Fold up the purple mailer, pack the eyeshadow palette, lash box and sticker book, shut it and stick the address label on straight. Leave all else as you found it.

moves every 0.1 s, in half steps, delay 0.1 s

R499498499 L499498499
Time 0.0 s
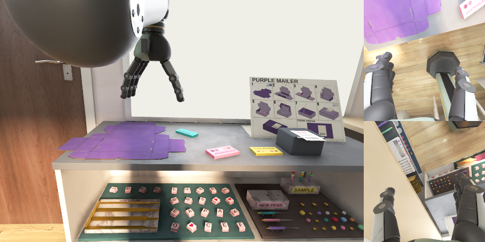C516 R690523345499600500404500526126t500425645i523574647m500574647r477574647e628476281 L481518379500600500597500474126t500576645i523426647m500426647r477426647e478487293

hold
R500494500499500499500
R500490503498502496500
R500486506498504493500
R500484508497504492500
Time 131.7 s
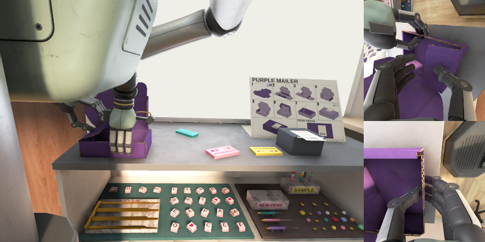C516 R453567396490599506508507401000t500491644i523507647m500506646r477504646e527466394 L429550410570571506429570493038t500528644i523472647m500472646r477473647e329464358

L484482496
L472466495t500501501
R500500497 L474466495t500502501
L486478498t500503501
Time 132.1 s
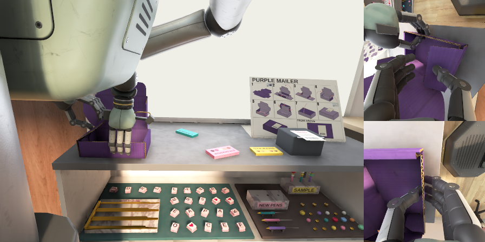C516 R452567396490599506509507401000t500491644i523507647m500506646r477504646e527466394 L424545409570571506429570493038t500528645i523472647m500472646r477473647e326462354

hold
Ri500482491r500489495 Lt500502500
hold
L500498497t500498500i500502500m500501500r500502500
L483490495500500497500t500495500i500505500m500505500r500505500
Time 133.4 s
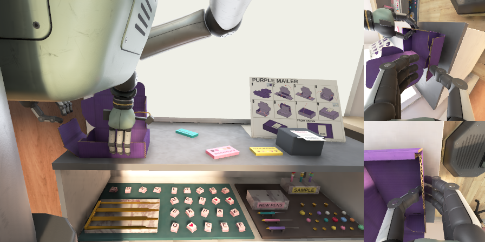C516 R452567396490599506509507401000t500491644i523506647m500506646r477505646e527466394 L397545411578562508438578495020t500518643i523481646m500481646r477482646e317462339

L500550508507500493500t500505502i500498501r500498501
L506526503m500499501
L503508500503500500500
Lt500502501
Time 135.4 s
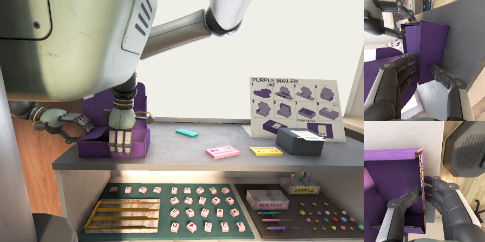C516 R452567396490599506509507401000t500491644i523506646m500506646r477505646e527466394 L413563416589545509455589500025t500521645i523477648m500478647r477479647e326478351

L508500497498498528500i500506499m500505499
L510498498501498534500i500506499r500503500
L510496495501498537500i500506499
L510498495501498540500m500503500
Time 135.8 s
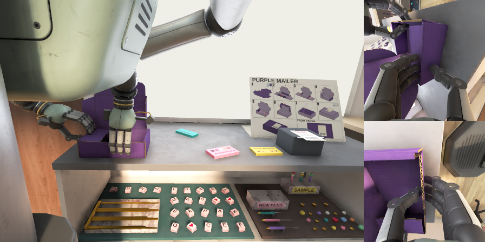C516 R452567396490599506509507401000t500491644i523506646m500506646r477505646e527466394 L415562416578561511439579499022t500521645i523480647m500481646r477481647e326473352

L510500495500498541500m500503500
L508504497500498541500r500499500
L508506497500498541500r500499500e533466544
L506510497501496540500m500501500
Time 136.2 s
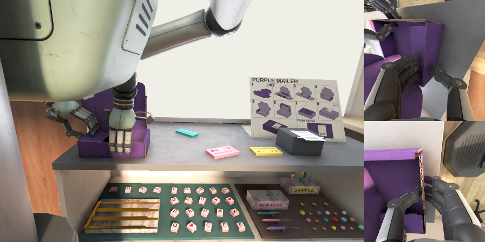C516 R452567396490599506509507401000t500491644i523506646m500506646r477505646e527466394 L417561416559580512419559498021t500521645i523481646m500482646r477482647e329466357

L506514497501496542500
L504516496501496542500
L504518496501496542500m500501500
L503518497501494540500
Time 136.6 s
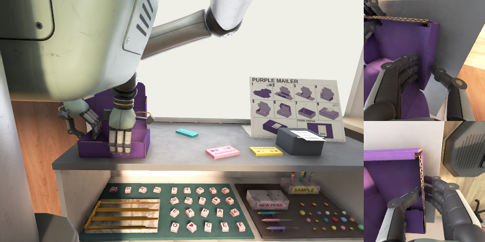C516 R452567396490599506509507401000t500491644i523506646m500506646r477505646e527466394 L418564416534593514406534496022t500521645i523481647m500482647r477481647e338460367

L503518500500494538500
L501518499498496537500
L503516500498496531500e579492547
L501512501499496524500m500500499
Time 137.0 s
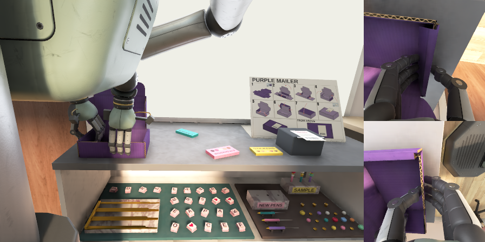C516 R452567396490599506509507401000t500491644i523506646m500506646r477505646e527466394 L419568416506599514401507492022t500521645i523482646m500482647r477481647e356458381

L499506499501498517500
L496504499
Lt500499499i500503500m500501500
hold
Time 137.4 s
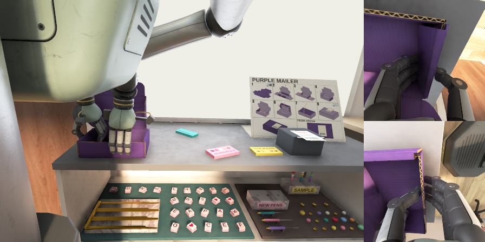C516 R452567396490599506509507401000t500491644i523506646m500506646r477505646e527466394 L419569416499599514400500491023t500522645i523481647m500481646r477481647e362457383

Lt500495498i500504499r500502499
L494504497t500485495i500508497m500506498r500508498
Lt500477490i500513495m500511496r500512496
L491504497t500475488i500515494m500513495r500514495
L491502497t500476489i500515495
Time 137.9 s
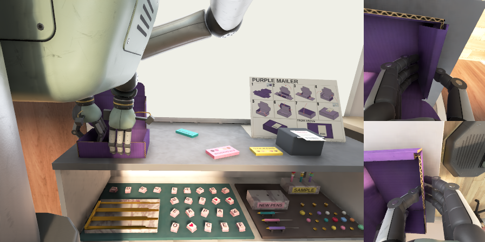C516 R452567396490599506509507401000t500491644i523506646m500506646r477505646e527466394 L418569416499599514400500491019t500519644i523482646m500482646r477482646e361457383

L491502497m500512496
L491502497t500479490
Li500512496m500511497r500512496
L500498497m500509498r500511497
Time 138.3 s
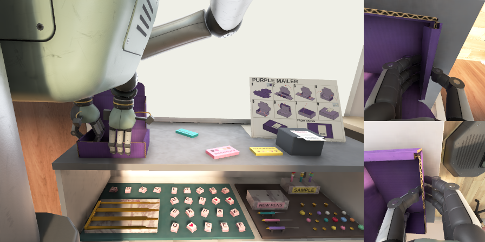C516 R452567396490599506509507401000t500491644i523506646m500506646r477505646e527466394 L417570416499599514400500491005t500510641i523489644m500488644r477487644e360458383

Lt500485493
Li500510497m500509497
Lt500484492r500511496
hold
hold
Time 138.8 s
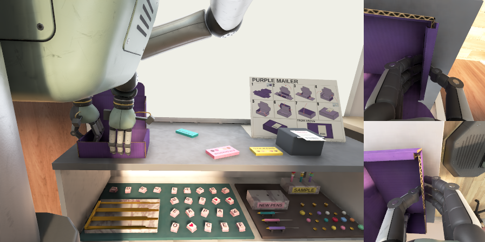C516 R452567396490599506509507401000t500491644i523506646m500506646r477505646e527466394 L417569416499599514400500491004t500511642i523489645m500489644r477488645e360457383

Rt500489500i500506499m500507500r500507500
Rt500481503i500509501m500510502r500510502
Rt500476505i500515505m500515505r500515505
Rt500476503i500515504m500515504r500515504
Rt500476501i500515503m500515503r500516503 Lt500483492m500510497r500511496
